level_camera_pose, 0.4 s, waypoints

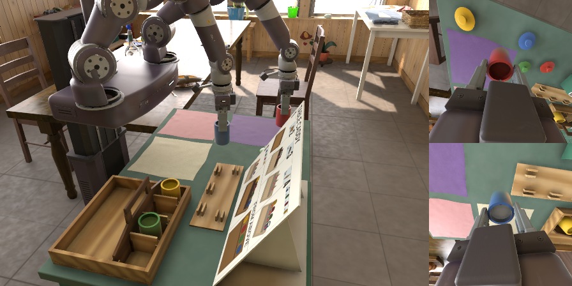R 16 540 1020, 1 100 1, 4 1 -100, 56. L 260 544 1148, 1 100 0, -14 0 -99, 55. Base. Camera 1538, -1 52 85, 100 2 0
R504635505501600501504501400056 L565636537501600500486500401055 B500500500

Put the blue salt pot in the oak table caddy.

R494630474500600500486500401050 L538629511501600500482500402049
